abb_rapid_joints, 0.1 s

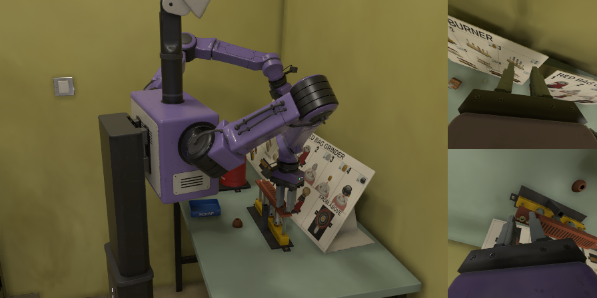R joints 138 36 35 133 91 59 -147, 359 -158 146, 0 0 -100, -40 92 0, 29. L joints 141 40 40 96 89 65 26, 617 250 321, 47 1 -88, 1 -100 0, 34. Torso joints 839. Base. Camera -335 -1213 814, 39 85 -36, 91 -41 1
T_ROB_R: MoveAbsJ [137.5,35.7,35.0,133.1,91.5,59.5,-147.0], vmax, fine, tool0;
T_ROB_R: g_MoveTo 29.2;
T_ROB_L: MoveAbsJ [140.6,40.1,40.5,95.8,88.8,65.2,25.9], vmax, fine, tool0;
T_ROB_L: g_MoveTo 34.0;
Set_torso [839.1];
Set_base [0.0,0.0,0.0];

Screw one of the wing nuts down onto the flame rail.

T_ROB_R: MoveAbsJ [136.1,34.3,34.1,132.8,90.4,57.2,-151.3], vmax, fine, tool0;
T_ROB_L: MoveAbsJ [140.6,40.2,40.4,96.0,88.7,65.1,26.0], vmax, fine, tool0;
Set_base [0.2,0.0,0.0];
